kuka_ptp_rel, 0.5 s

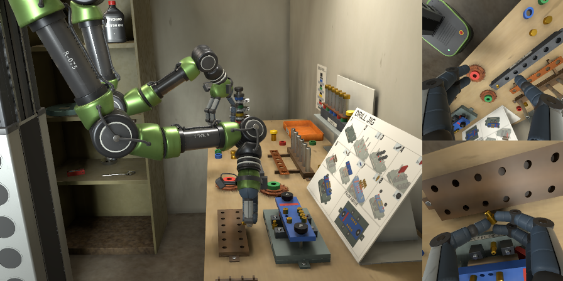R joints -19 14 73 -36 -106 -66, 519 -140 30, 1 0 -100, 17 99 0, 3, tips 0 -11 129, 12 11 131, -12 6 130. L joints 5 -1 122 -21 -86 -151, 482 298 200, 0 0 -100, 77 64 0, 78, tips 0 48 146, 12 -47 147, -12 -47 147. Torso joints 766. Base. Camera 410 -1038 531, 2 96 -29, 100 -3 -4

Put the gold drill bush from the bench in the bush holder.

R: PTP_REL {A1 3.93, A2 -1.66, A3 4.59, A4 10.34, A5 -2.34, A6 23.85}
R: GRIP(0.0)
L: PTP_REL {A1 0.01, A2 0.15, A3 -0.25, A4 0.01, A5 0.04, A6 0.01}
L: GRIP(78.8)
